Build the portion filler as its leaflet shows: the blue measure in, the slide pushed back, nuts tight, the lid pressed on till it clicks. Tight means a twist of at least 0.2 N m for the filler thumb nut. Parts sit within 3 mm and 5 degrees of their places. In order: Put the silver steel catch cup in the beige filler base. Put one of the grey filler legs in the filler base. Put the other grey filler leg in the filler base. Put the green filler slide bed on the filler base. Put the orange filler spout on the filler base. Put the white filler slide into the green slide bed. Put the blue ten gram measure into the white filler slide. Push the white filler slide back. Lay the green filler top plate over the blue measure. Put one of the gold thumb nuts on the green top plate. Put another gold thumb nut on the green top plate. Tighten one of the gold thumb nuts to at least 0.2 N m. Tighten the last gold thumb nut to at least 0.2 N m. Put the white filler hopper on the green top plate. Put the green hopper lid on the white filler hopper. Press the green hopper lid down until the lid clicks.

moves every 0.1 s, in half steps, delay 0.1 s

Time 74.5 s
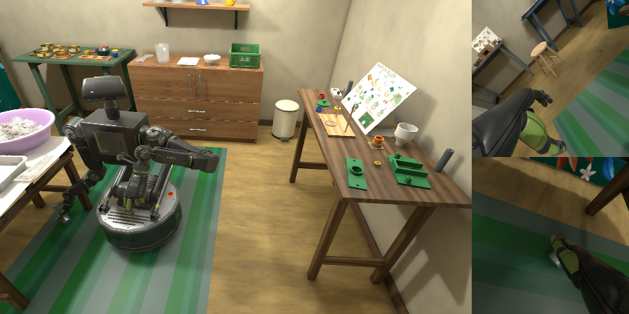C537 R230853529527592471409534524029t556604574i527643597m504653602r482644599l460623585e299754542 L403702432501600499523501597079t515501624i524406625m507406625r490460566l478461559e475682483

Rr500501499
hold
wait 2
B500501500
B501502500
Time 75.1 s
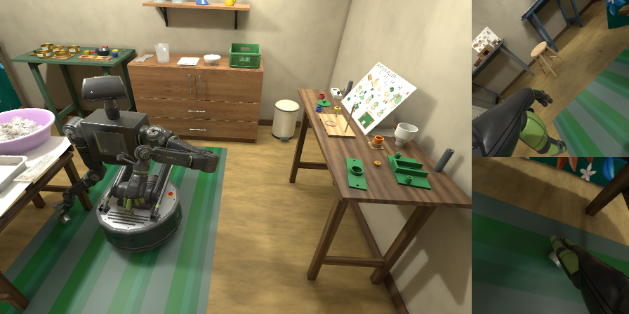C537 R230853529527592471409534524029t556604574i527643597m504653602r482645598l460623585e299754542 L403702432501600499523501597079t515501624i524406625m507406625r490460566l478461559e475682483

B502504500
B503505500
B503506500
B504507500
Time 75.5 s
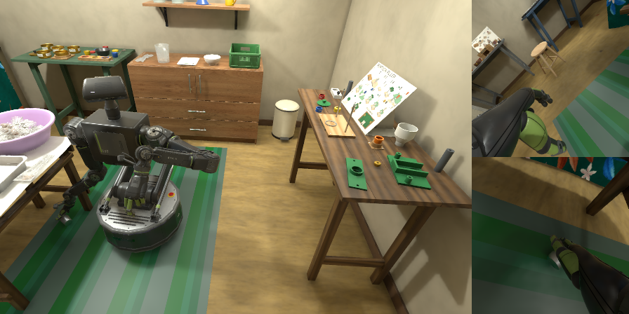C537 R231853528527592471409534524029t556604574i527643597m504653601r482645598l460623585e301754541 L404702431501600499523501597079t515501624i524406625m507406625r490460566l478461559e476682482

B504508500
B504509500
B505509500
B505509501
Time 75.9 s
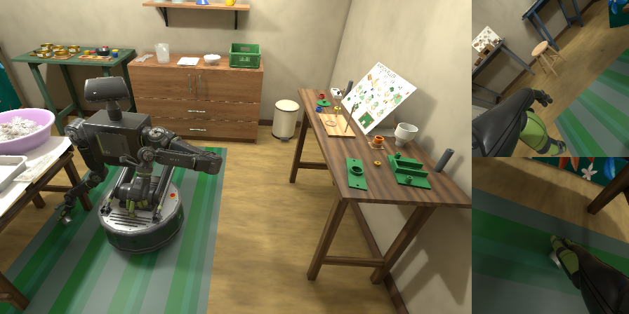C537 R235853526527592471409534524029t556604574i527643597m504653601r482645598l460623585e304754538 L408702429501600499523501597079t515501624i524406625m507406625r490460566l478461559e480682479

B505509501
B504509500
B504508500
B504508500
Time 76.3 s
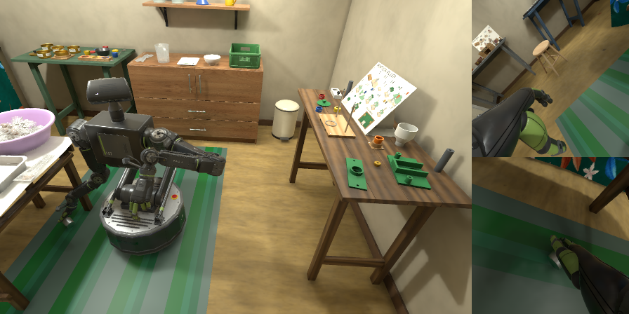C537 R238853523527592471409534524029t556604574i527643597m504653601r482645598l460623585e308754536 L411702426501600499523501597079t515501624i524406625m507406625r490460566l478461559e483682477

B503507500
B502505500
B502503500
B502502500
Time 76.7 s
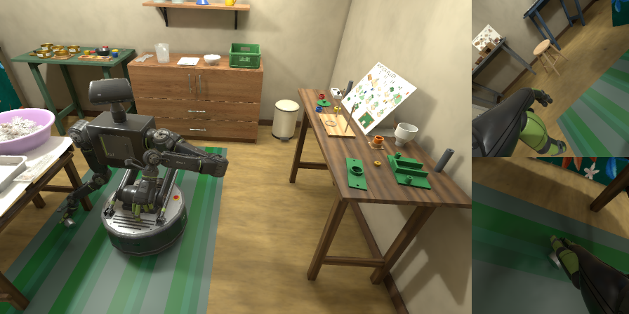C537 R241853521527592471409534524029t556604574i527643597m504653601r482645598l460623585e310754534 L414702424501600499523501597079t515501624i524406625m507406625r490460566l478461559e486682475

hold
B500501500
B500502500
B502504500
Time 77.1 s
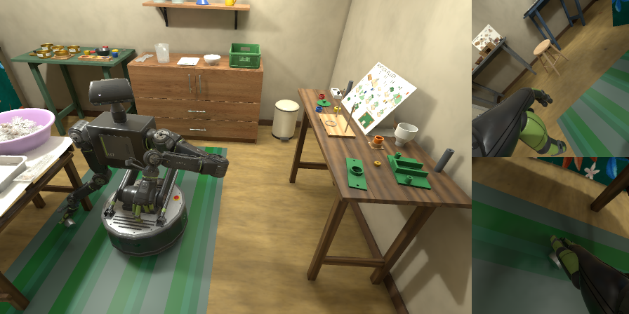C537 R241853521527592471409534524029t556604574i527643597m504654601r482645598l460623585e310754534 L414702424501600499523501597079t515501624i524406625m507406625r490460566l478461559e486682475

B503505500
B503506500
B503507500
B504508500
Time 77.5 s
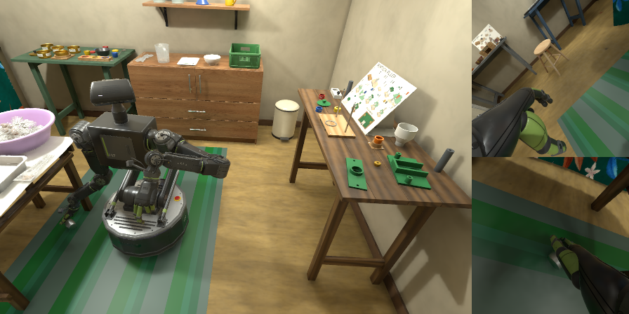C537 R243853519527592471409534524029t556604574i527643597m504654601r482645598l460623585e313754532 L417702423501600499523501597079t515501624i524406625m507406625r490460566l478461559e489682473

B504508501
B504509501
B505509500
B505509500
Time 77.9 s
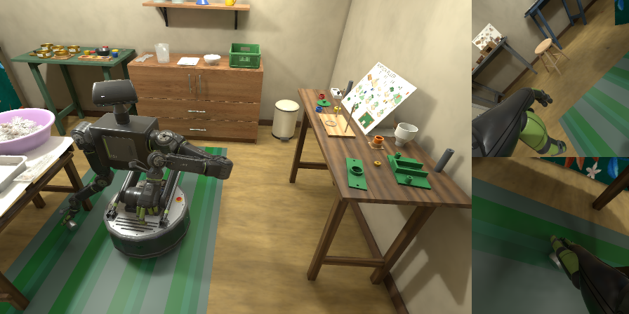C537 R247853517527592471409534524029t556604574i527643597m504654601r482645598l460623585e316754530 L420702420501600499523501597079t515501624i524406625m507406625r490460566l478461559e492682471

B505509500
B504508500
B503507500
B503506500
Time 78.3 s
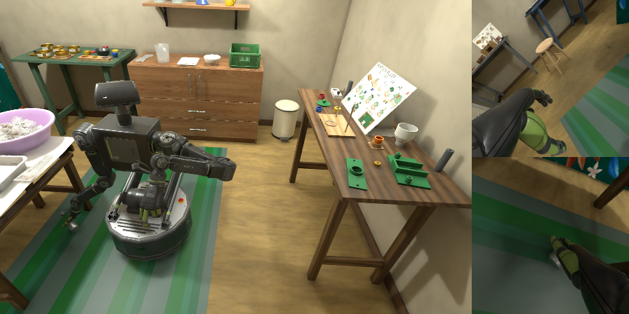C537 R250853514527592471409534524029t556604574i527643597m504654601r482645598l460623585e319754528 L424702418501600499523501597079t515501624i524406625m507406625r490460566l478461559e495682469

B503505500
B502504500
hold
hold
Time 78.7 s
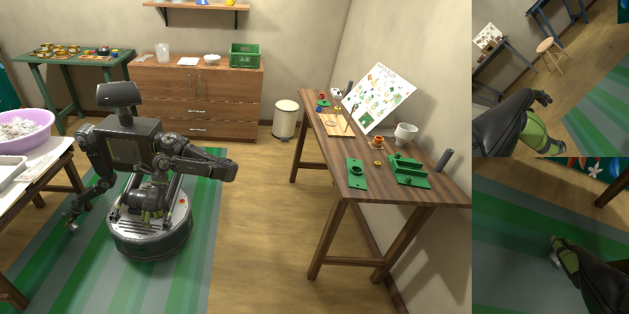C537 R252853513527592471409534524029t556604574i527643597m504654601r482645598l460623585e321754527 L425702416501600499523501597079t515501624i524406625m507406625r490460566l478461559e497682468

B501501500
B501502500
B502504500
B503505500
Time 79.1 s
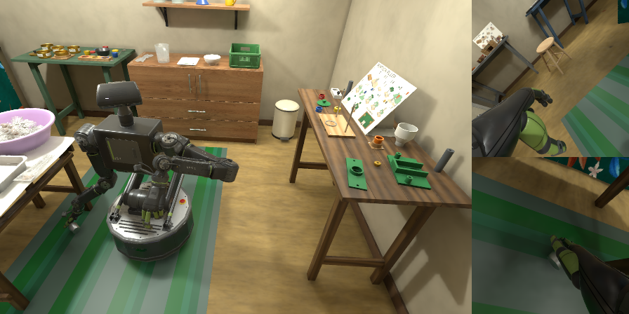C537 R252853513527592471409534524029t556604574i527643597m504654601r482645598l460623585e322754526 L426702416501600499523501597079t515501624i524406625m507406625r490460566l478461559e498682467

B503506500
B503507500
B504508501
B505509501
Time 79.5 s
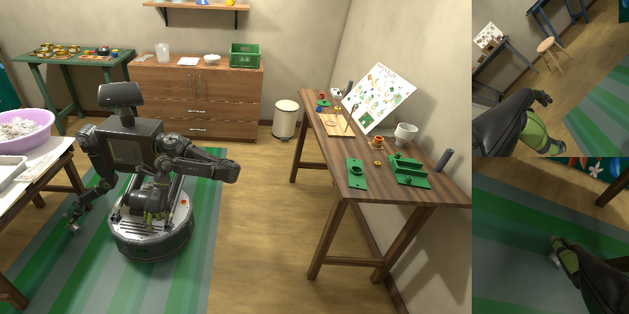C537 R255853511527592471409534524029t556604574i527643597m504654601r482645598l460623585e324754524 L429702414501600499523501597079t515501624i524406625m507406625r490460566l478461559e501682465

B505509500
B504509500
B504509500
B504509500
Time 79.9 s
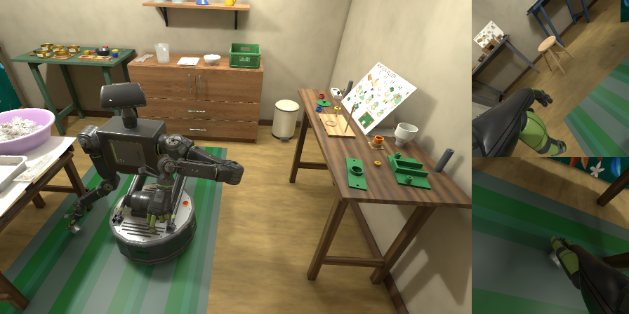C537 R259853508527592471409534524029t556604574i527643597m504654601r482645598l460623585e328754521 L432702412501600499523501597079t515501624i524406625m507406625r490460566l478461559e504682463

B504508500
B504507500
B504506500
B503505500
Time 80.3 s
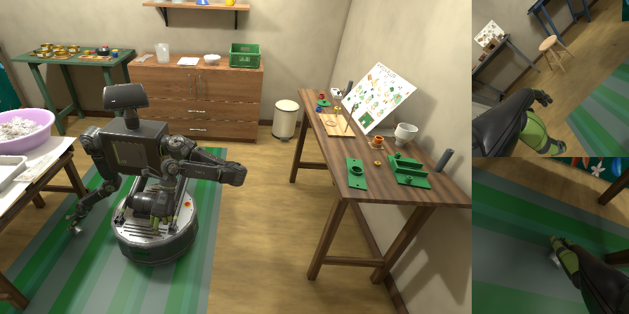C537 R262853506527592471409534524029t556604574i527643597m504654601r482645598l460623585e331754519 L435702410501600499523501597079t515501624i524406625m507406625r490460566l478461559e507682461

B502504500
hold
hold
B500501500
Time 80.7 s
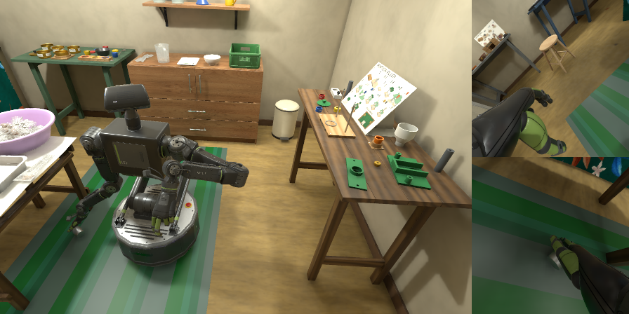C537 R263853505527592471409534524029t556604574i527643597m504654601r482645598l460623585e332754519 L437702409501600499523501597079t515501624i524406625m507406625r490460566l478461559e508682460

B501502500
B502504500
B503505500
B503506501
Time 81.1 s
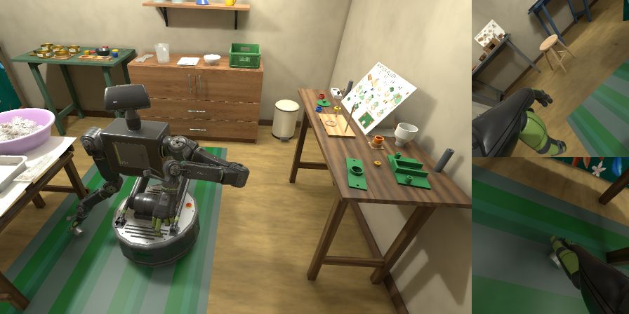C537 R264853504527592471409534524029t556604574i527643597m504654601r482645598l460623585e333754518 L438702408501600499523501597079t515501624i524406625m507406625r490460566l478461559e509682459

B503507501
B504508500
B505509500
B505509500
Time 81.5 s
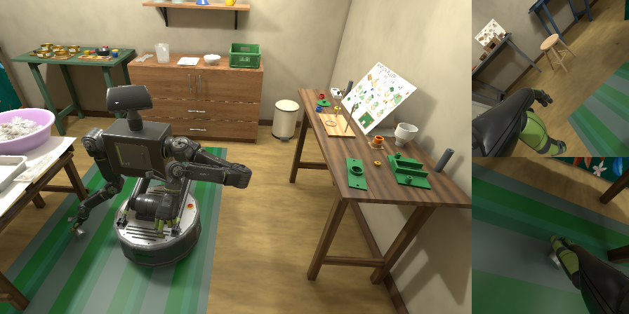C537 R267853502527592471409534524029t556604574i527643597m504654601r482645598l460623585e337754515 L441702406501600499523501597079t515501624i524406625m507406625r490460566l478461559e513682457

B504509500
B504509500
B504509500
B504508500
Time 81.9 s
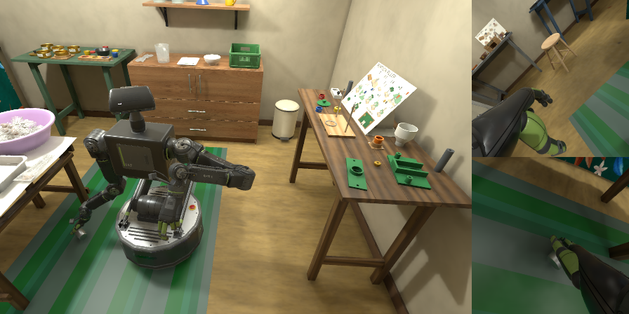C537 R271853500527592471409534523029t556604574i527643597m504654601r482645598l460623585e340754513 L445702404501600499523501597079t515501624i524406625m507406625r490460566l478461559e516682455

B504507500
B504506500
B503505500
B501503500
